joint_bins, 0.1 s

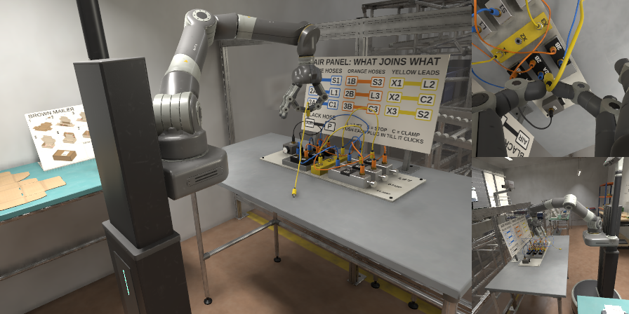R joints -47 53 -71 84 -104 -97 40, 650 43 239, -6 -5 -100, -80 60 2, 6, tips 0 -17 158, 30 95 176, 0 12 162, -30 95 176. Torso joints 808. Base. Camera -375 -801 521, 58 75 -32, 77 -63 -8

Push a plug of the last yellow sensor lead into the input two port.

135 132 131 122 127 131 102 0 128 128 128 128 128 128 128 128 128 128 128 128 128 128 128 128
